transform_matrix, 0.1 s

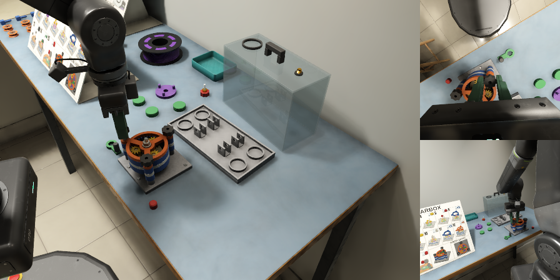R 394 35 99, 0 0 -100, 6 100 0, 25. Base. Camera 407 -542 567, 22 70 -68, 95 -31 -1
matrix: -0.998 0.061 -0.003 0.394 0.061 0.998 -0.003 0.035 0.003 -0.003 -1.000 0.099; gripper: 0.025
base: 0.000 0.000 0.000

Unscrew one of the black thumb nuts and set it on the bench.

matrix: -0.998 0.062 -0.004 0.394 0.062 0.998 -0.003 0.035 0.004 -0.003 -1.000 0.107; gripper: 0.000
